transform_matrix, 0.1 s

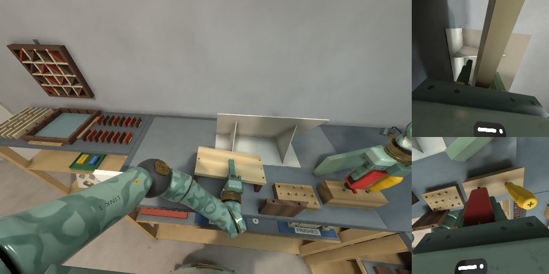R 421 -501 181, 0 1 -100, -2 -100 -1, 42. L 477 -64 109, 100 0 0, 0 -16 99, 36. Base. Head 5 46. Camera 130 6 627, 70 6 -72, 8 -100 0
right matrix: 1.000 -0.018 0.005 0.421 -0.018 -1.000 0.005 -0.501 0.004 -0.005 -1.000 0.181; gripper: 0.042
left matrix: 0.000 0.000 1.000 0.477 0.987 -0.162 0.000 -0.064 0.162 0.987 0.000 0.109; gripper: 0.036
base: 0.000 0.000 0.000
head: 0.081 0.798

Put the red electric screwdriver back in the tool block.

right matrix: 1.000 -0.018 0.006 0.420 -0.018 -1.000 0.005 -0.500 0.006 -0.005 -1.000 0.182; gripper: 0.060
